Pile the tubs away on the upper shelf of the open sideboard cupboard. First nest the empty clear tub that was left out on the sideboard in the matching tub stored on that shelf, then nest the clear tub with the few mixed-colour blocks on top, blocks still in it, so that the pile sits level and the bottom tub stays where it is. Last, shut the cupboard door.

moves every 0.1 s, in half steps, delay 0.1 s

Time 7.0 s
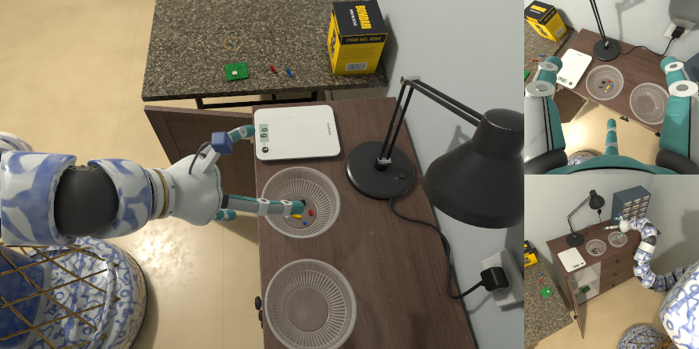C560 R494613315570562537511542410142t500418647i571541647m429541647e400605323

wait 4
R497496503501500499500
R496496504
hold
hold
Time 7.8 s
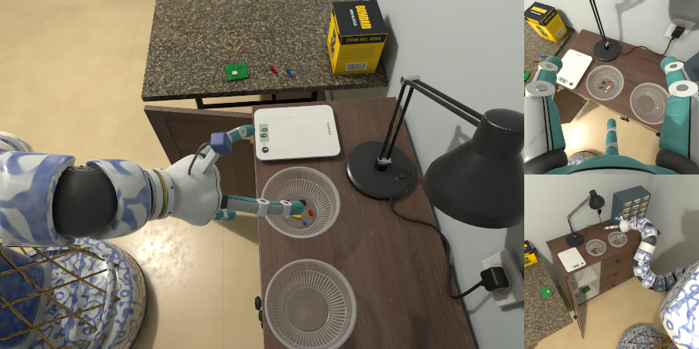C560 R493613315570561537511542410142t500418647i571541647m429541647e400605323

hold
R511496500500508500500t500502500i498499500m502499500
R525492499503516500500t500512500i490494500m510494500
R544486497507526498500i490494500m510494500
R552480494511534497500t500510499i491495499m509495499
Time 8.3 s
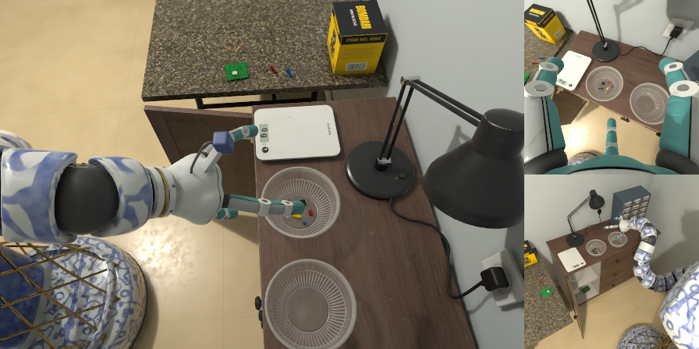C560 R495613315571561535508543410139t500423647i567539647m433538647e400604324

R552474486513540495500t500507499i491495499m509495499e507506510
R543472483514542494500t500505500i490494500m510495500e505510513
R532468475517542491500t500505500i489494500m511494500e502520510
R522466471519542488500t500506500i489494500m511494500
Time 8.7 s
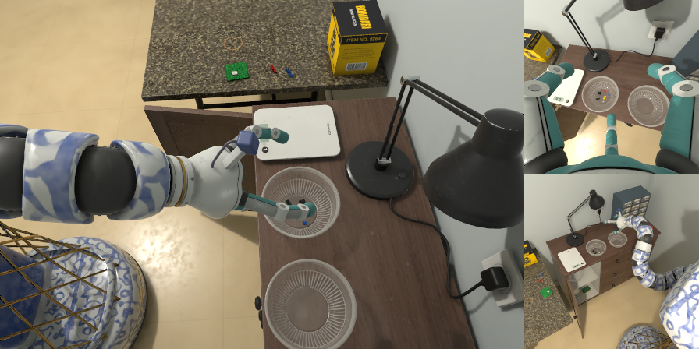C560 R503609313577558525491548413111t500435646i554531646m446531646e402604325

R515464467521540487500t500508500i490494500m510494500
R509466467521538484500t500509500i490494500m510494500
R505472472517532485500t500509500i490494500m510494500
R502476474512526487500t500509500i490494500m510494500
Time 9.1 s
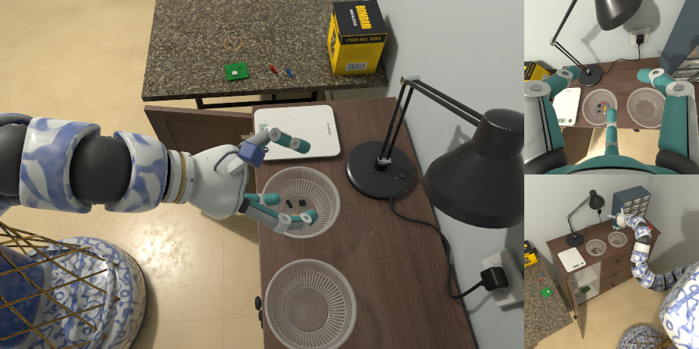C560 R507604308585552513477558422086t500444646i541524647m459524647e401605327

R501486484508518491500t500508500i490494500m510494500
R500490492t500512500i490494500m510494500
Rt500512500i496498500m504497500
Rt500512500i496498500m504497500
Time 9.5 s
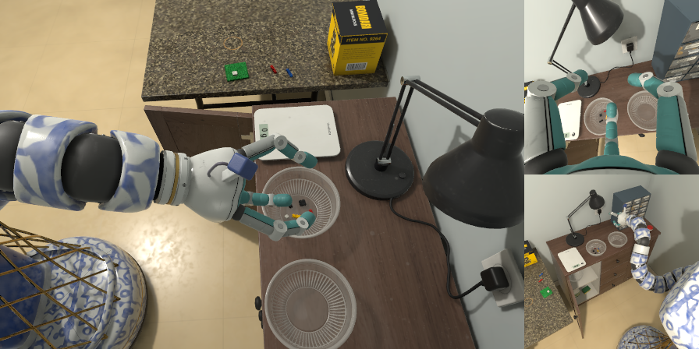C560 R508601304588546506471564429059t500455647i529517647m471517647e399606329

Rt500512500i497498500m503498500
Rt500502499i494497498m506497498
Rt500509497i484491494m516491494
Rt500504499i496498499m504498499
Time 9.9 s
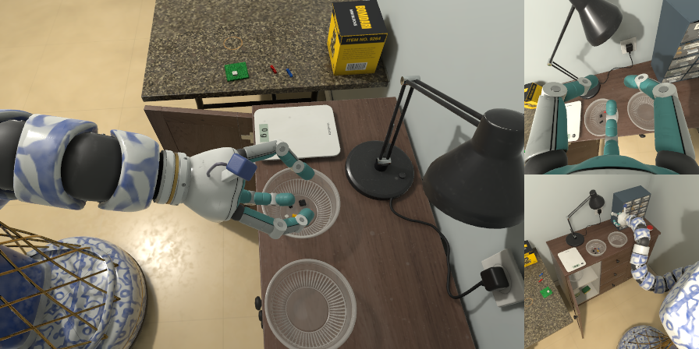C560 R508601304589546505471565429043t500469646i525514646m475514646e398606329

R496504502t500510498i493496497m507496497
R497512500t500499502i508504503m492505503e501516496
R499524501i507504503e500528497
R499536501e503542497
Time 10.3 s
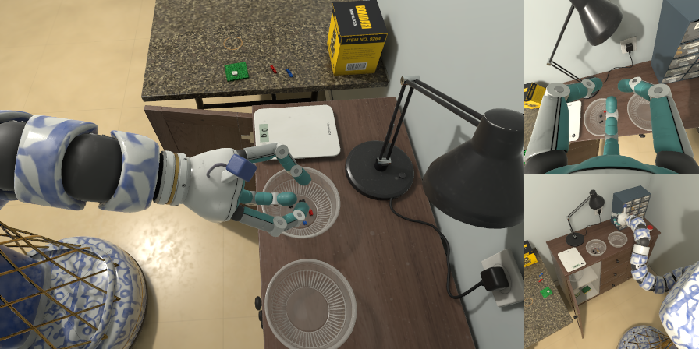C560 R508602304589546506471564429027t500476645i517510644m483510644e398607329

R499548501e501552496
R496560502e500564497
R497570503e497572497
R497568503e496568496
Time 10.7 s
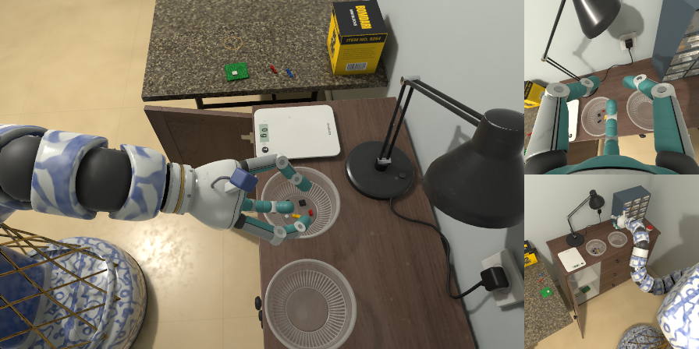C560 R508609304589546505471564429039t500472647i524514647m476514646e398614329

R499560501e496560499
R497552500e499552499
R497554500e500554500
R499556501e501558499
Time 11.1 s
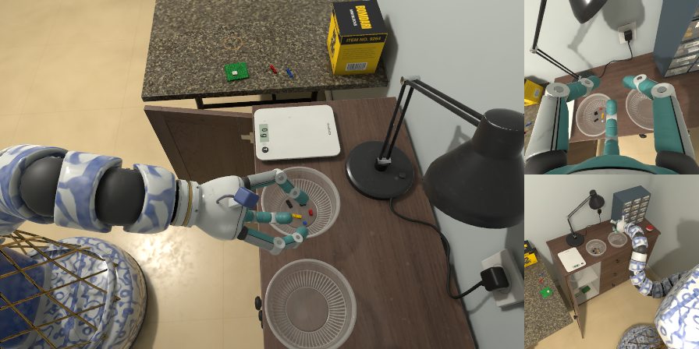C560 R508619304589546505471564429040t500472647i524514647m476514646e398624329

R499558501e501562499
R499558501e501564499
R497560500e501564499
R497560503e501564499
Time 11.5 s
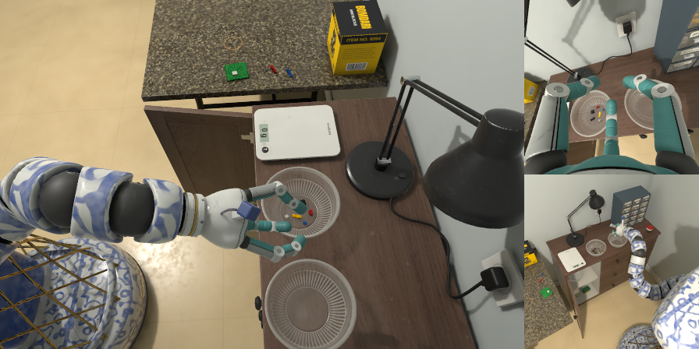C560 R508629304589546505471564429040t500472647i524514647m476514646e398634329

R497562503e499564499
R499562501e499564499
R497560500e500562497
R497560500e501562499
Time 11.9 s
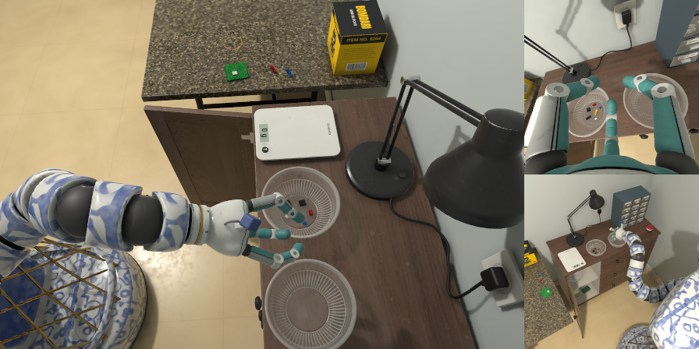C560 R508637304589546505471564429040t500472647i524514647m476514646e398643329

R499558501e501562499
R499554501e501558499
R499554501e501556499
R497554500e500556500
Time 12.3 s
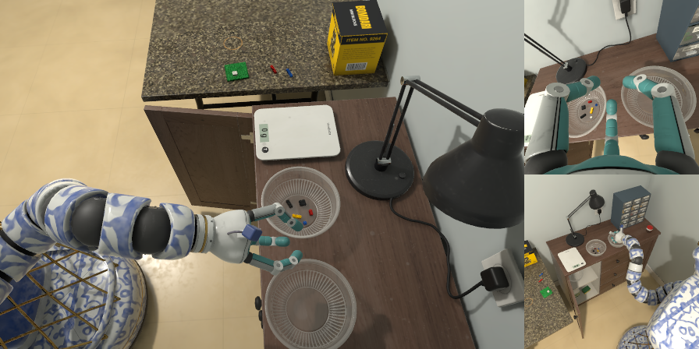C560 R508648304589546505471564429040t500472647i524514647m476514646e398653329

R497554500e501558499
R499550501e504556498
R499540501e504546501
R499528501e503532500
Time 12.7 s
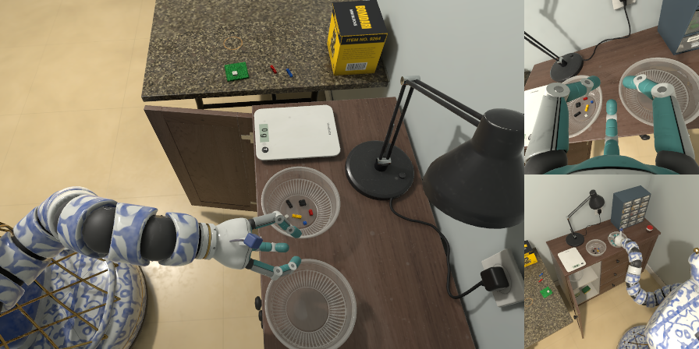C560 R508657304589546505471564429040t500472647i524514647m476514646e398662329

Re501518499
hold
hold
hold
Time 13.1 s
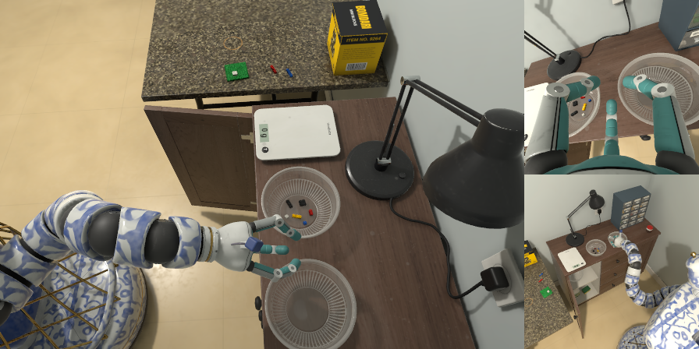C560 R508660304589546506471565429040t500472647i524514647m476514646e399666329

hold
R499502501
R500510503
R503522503
R509540503e498542484
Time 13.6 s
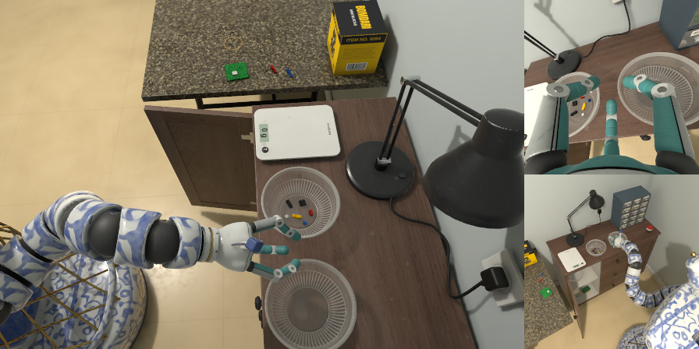C560 R508661304589546505471564429040t500472647i524514647m476514646e398666329

R511554503501498499500e502560474
R514562502e501566473
R511564503
R510562501
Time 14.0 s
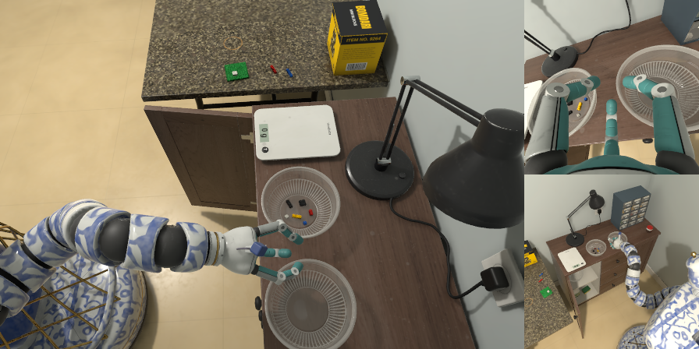C560 R510668305589546506472565429040t500472647i524514647m476514646e398673327

R507556501
R506544503
R504532501t500505500i496498500m504498500
R501520499499500499500
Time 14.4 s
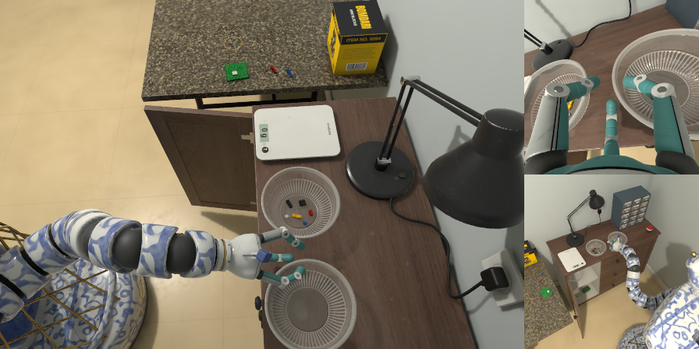C560 R511677305589546507472565429040t500472647i524514647m476514646e397680324

R500510497t500505500i496498500m504498500
R498504496t500505500i496497500m504498500
R498500496t500505500i496497500m504498500
R500498494t500505500i496497500m504498500
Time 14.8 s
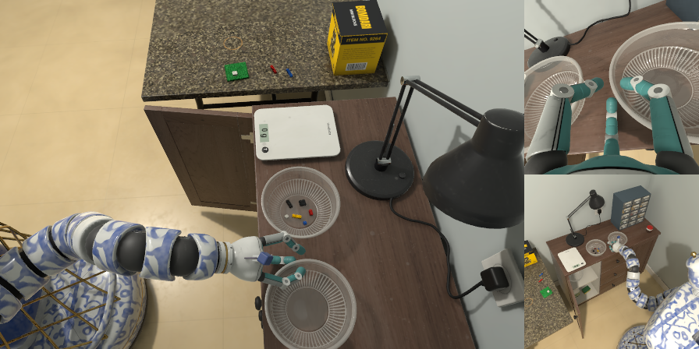C560 R512680304589545506472565429029t500479647i519511647m480512646e396681324

R500498494t500505500i495498500m504497500
R500498494t500505500i495498500m504497500
R500498494t500505500i495498500m504497500
R498498496t500505500i495497500m504498500
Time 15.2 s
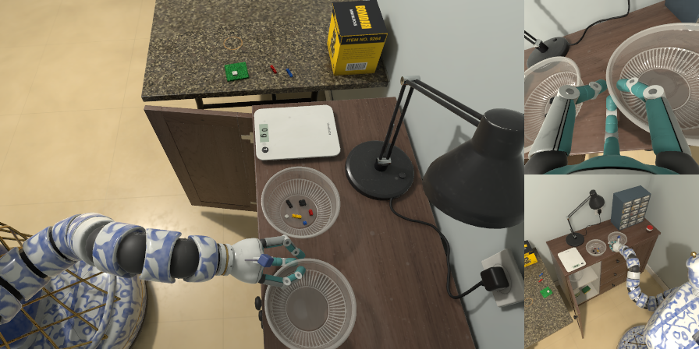C560 R512680303589545506472565429017t500485647i514508647m485509646e397681323

Rt500505500i499499500m504498500
R497496500t500506499i500500499m504498500
R497492500t500507499m504498500
R499484501t500506499m504497500
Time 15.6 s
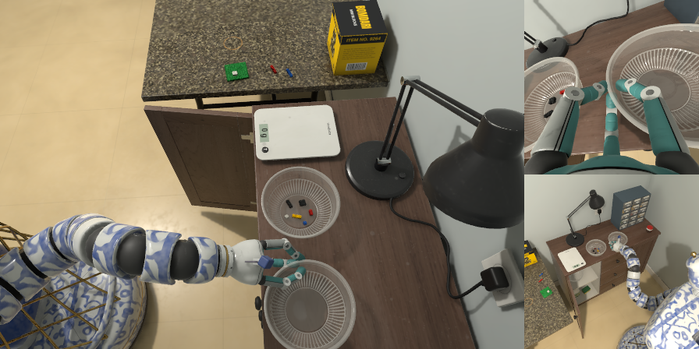C560 R512680303589545506472565429010t500490647i514508648m489506647e397681323

R499476501m504497500
R499466501m505497500
R499458501t500504498i495497497m504497497
R499454501t500510494i487492493m511493492
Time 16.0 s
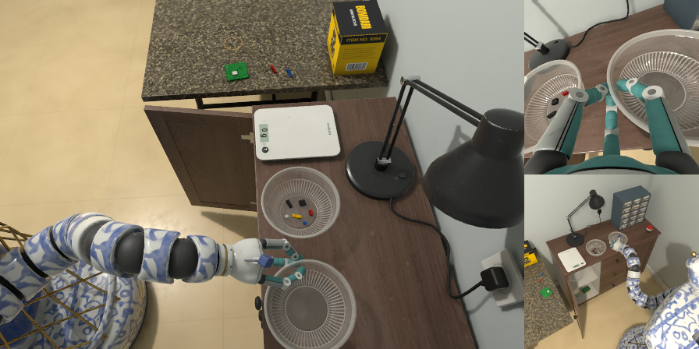C560 R512678303589545506472565429006t500494647i514509647m492505647e398680323

R499458501t500516490i481489488m518489486
R497470503t500516490i481489488m519488485
Rm519489486
hold
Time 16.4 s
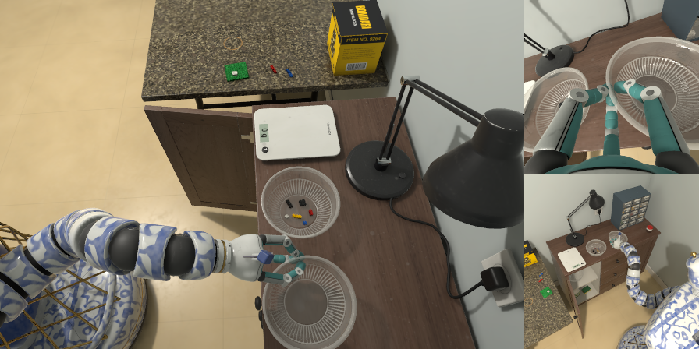C560 R512671303589545506472565429000t500496646i510507645m494504646e400676324

R499496501
hold
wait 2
R482490510494504500500
R464480521490510499500
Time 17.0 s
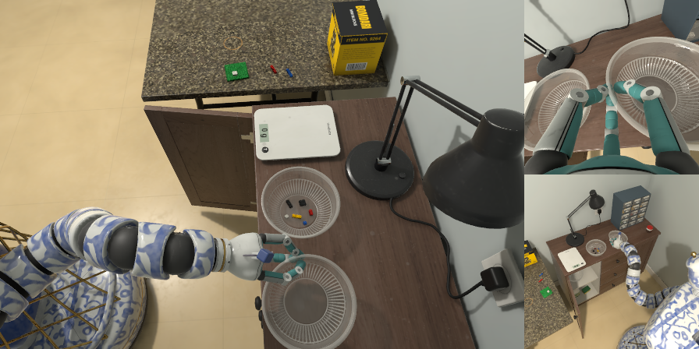C560 R512670303589545506472565429000t500496646i510507645m494504646e400675324

R436466538483518500500i483489489e437474581
R415458555480522501500
R401458569477522501500
R397464579479520502500e385460612
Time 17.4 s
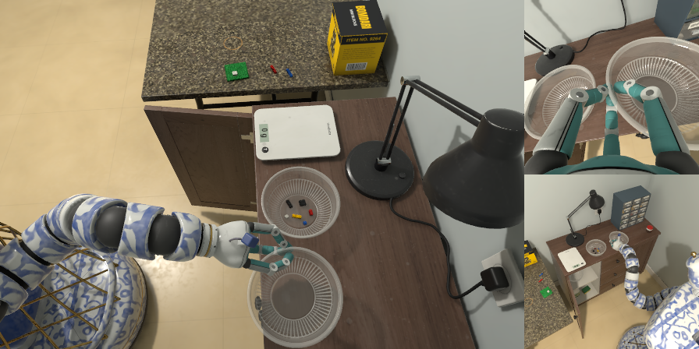C560 R506667306589545499468561427000t500496646i510506645m494504646e393673333

R399472589482518502500e385468603
R401480602486514500500
R404488610
R410496616494504500500
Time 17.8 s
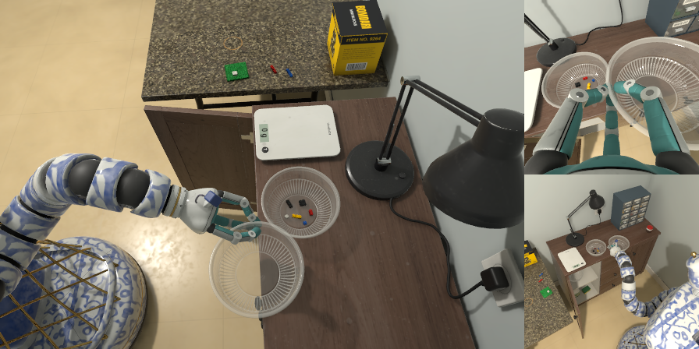C560 R489662320588545484460552425000t500496646i510506645m494504646e376669349

R414506620
R418514621497500500500
R423524622497496500500e416530536
R427536621500494500500
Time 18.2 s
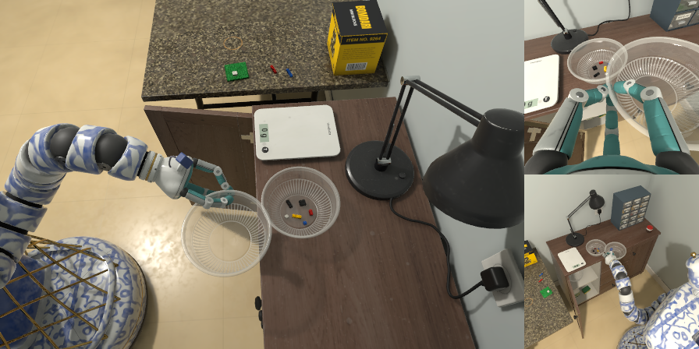C560 R476662338588545482459550424000t500496646i510506645m494504646e362672358

R434550616500490500500
R439562611500488500500
R448576605500484500500
R453588599500482500500e432552493
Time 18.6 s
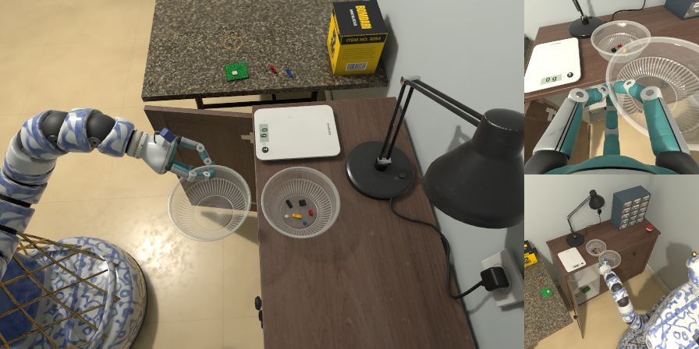C560 R465669357588544485462550422000t500496646i510506645m494504646e350679362

R461598590501480499500e439554483
R468604583500478497500e444556477
R476608574501476499500
R482616566501476499500
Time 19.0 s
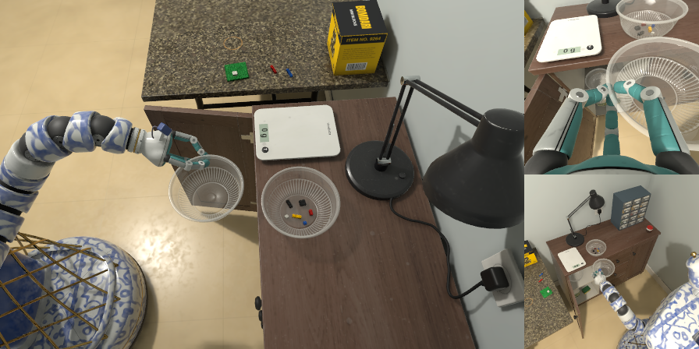C560 R459684372590544494470550419000t500496646i510506645m494504646e341687360

R486618558501474499500
R490620557501474499500
R491622553500474497500
R493622551500474497500
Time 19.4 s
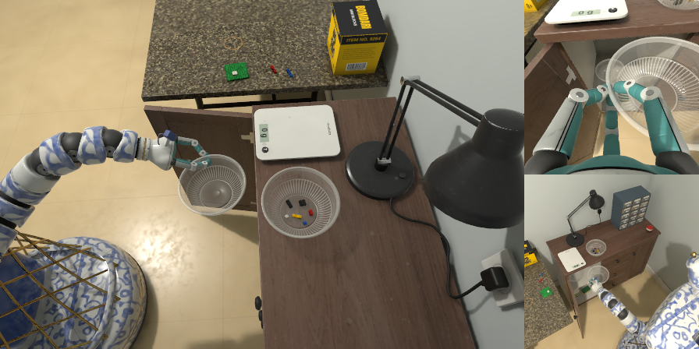C560 R457699381590543504480550416000t500496646i510506645m494504646e336697355

R494620550501474499500e492554465
R494622550501474499500e496552466
R494624550501474499500
R494620550501474499500
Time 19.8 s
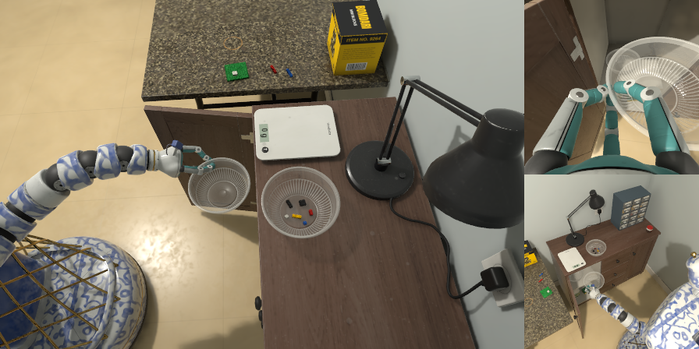C560 R455721390589542517493550414000t500496646i510506645m494504646e335707349

R494622547501474499500
R494622547501474499500
R497606538501476499500e518544475
R497588533500480500500e517532483
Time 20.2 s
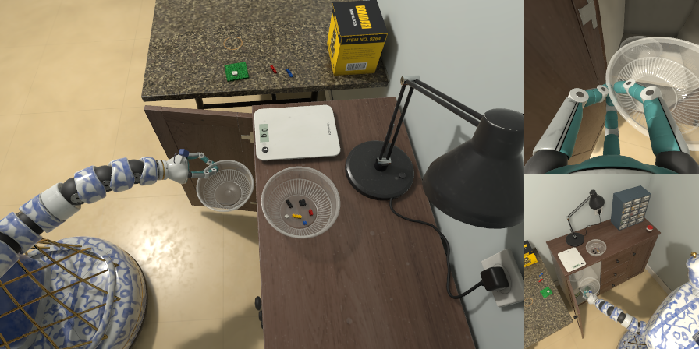C560 R455738398587541527503551414000t500496646i510506645m494504646e337716344

R499554521e511516491
hold
hold
hold
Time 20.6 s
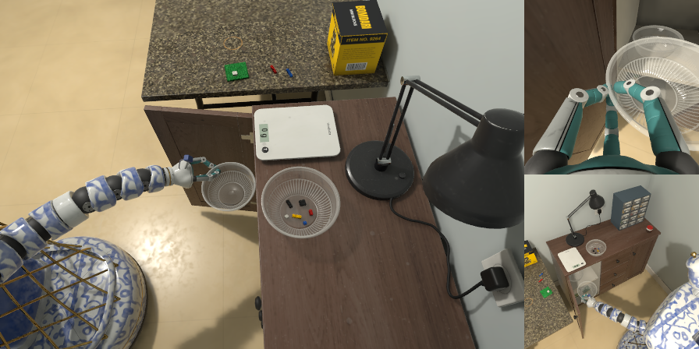C560 R454752403584541536512551415000t500496646i510506645m494504646e339721342

hold
hold
hold
hold
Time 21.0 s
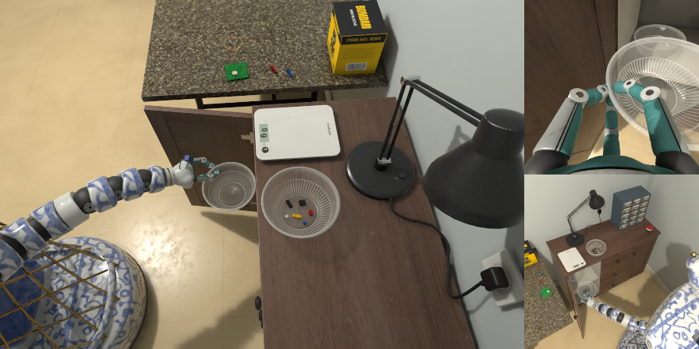C560 R454752403584541536512551415000t500496646i510506645m494504646e339721342

R503498500
hold
hold
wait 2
R520498497501494499500
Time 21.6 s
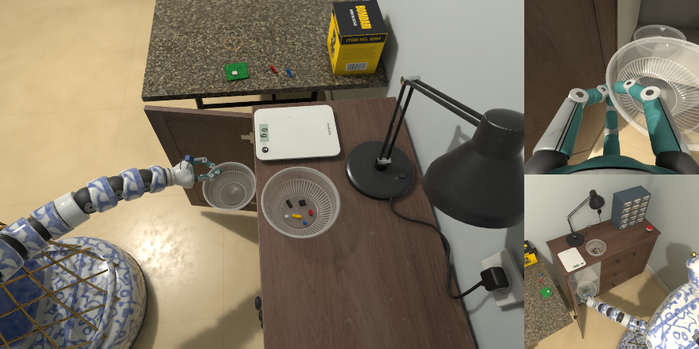C560 R455752403584541536512551415000t500496646i510506645m494504646e339721342

R539498493501488499500
R563498488501482499500e561492489
R576496487501478499500e577496482
R583496485501476499500
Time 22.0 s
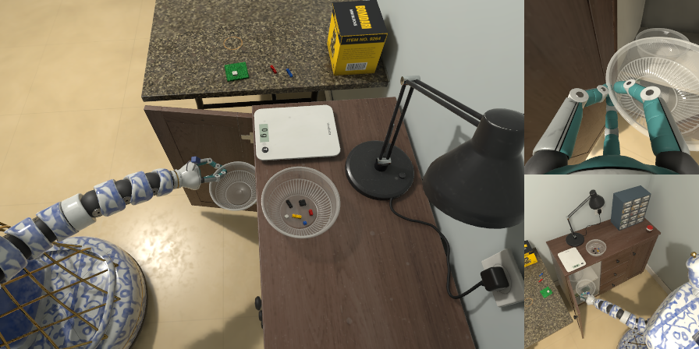C560 R461752402582540542518551416000t500496646i510506645m494504646e344720341

R593494486501476499500
R604494489501474499500
R614492490501472499500
R620494490501474499500
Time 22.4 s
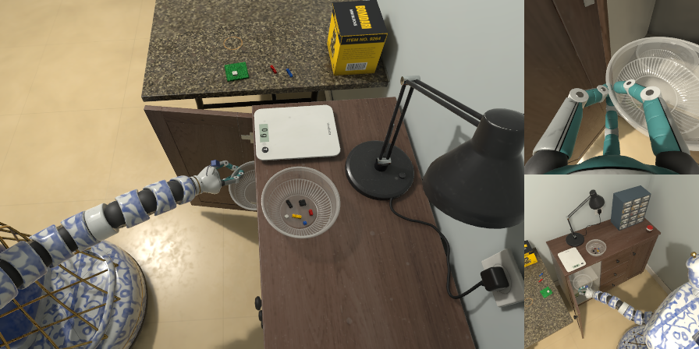C560 R476752401576539552529551419000t500496646i510506645m494504646e360723336

R626494492501476499500
R623498495501480501500
R624498497501484501500
R619502500500486503500
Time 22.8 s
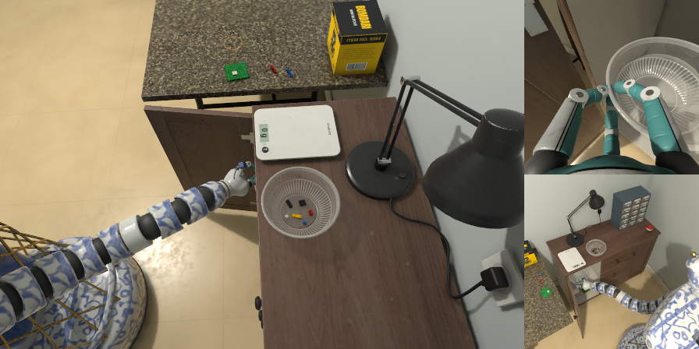C560 R495751400569538561539551424000t500496646i510506645m494504646e384725327

R608508500500488506500
R591526500502490513500
R565536498505494518500
R538542498506498522500
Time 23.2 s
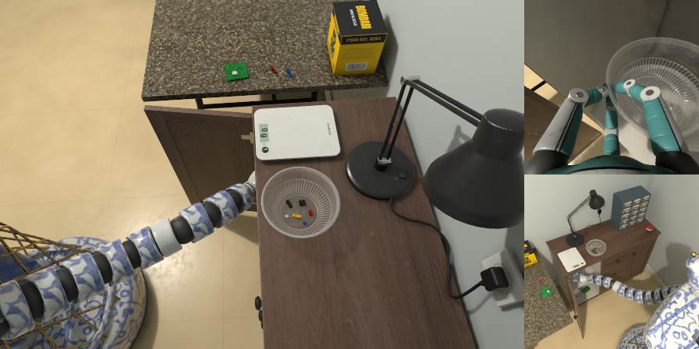C560 R512753400564540565542553426000t500496646i510506645m494504646e407719321

R513544498505498524500
R501532501502498518500t500514492i484490490m518489487
R500518500502500513500t500507496i492495495m509495494
Rt500499500i501500500m500501500
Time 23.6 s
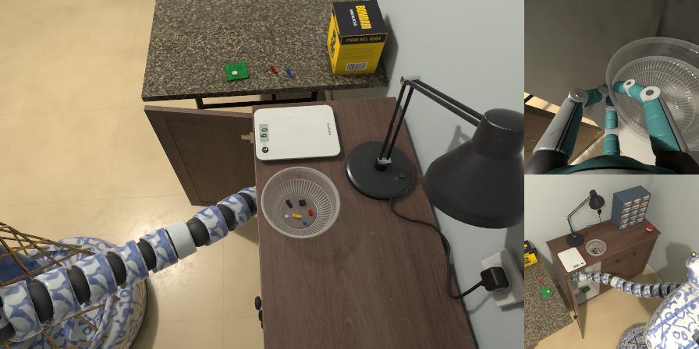C560 R515759400559545567536560428000t500496646i510506645m494504646e418713319

R496506502500500503500t500498500i502501500m498501500
Rt500496500i503502500m497502500
Rt500490500i507504500m493504500
Rt500490500i509504500m493505500
